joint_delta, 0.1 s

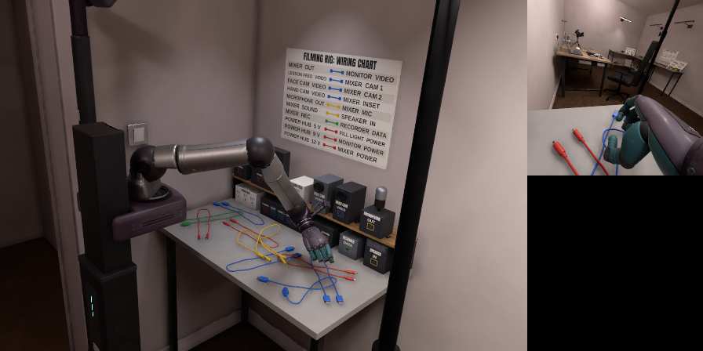R joints 49 79 36 77 68 -81 -10, 507 -414 71, 19 -47 -86, -58 -76 28, 16, tips 17 25 106, 17 69 108, 7 44 74, -10 40 66, -22 39 59. Torso joints 790. Base. Camera -594 -1186 858, 66 67 -34, 72 -69 5

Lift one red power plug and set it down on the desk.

R466580583261641478444501i500500500m500500499r500500500l500500499 B500500500
